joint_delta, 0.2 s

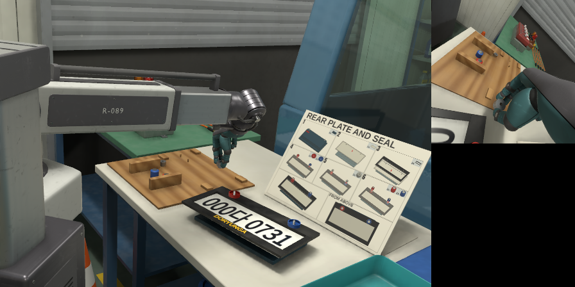R joints 39 84 137 37 -76 -83, 610 -304 934, 1 0 -100, 80 61 1, 15, tips 15 32 122, 23 61 123, 6 61 122, -8 28 64, -17 30 57. Torso joints 703. Base. Camera -648 -539 1444, 92 19 -34, 22 -97 8

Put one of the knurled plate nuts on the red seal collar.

R518506543498367344486t501512496i499495499m499494498r500500499l501500501 B500500500
